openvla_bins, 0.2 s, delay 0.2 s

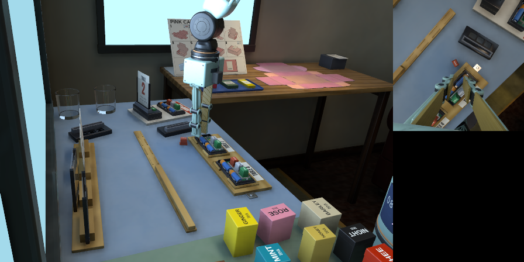R 12 -10 1170, -6 91 41, 54 -31 78, 31. Base. Camera 1402, 7 -91 -41

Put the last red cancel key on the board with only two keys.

113 128 132 131 85 110 44 128 128 128
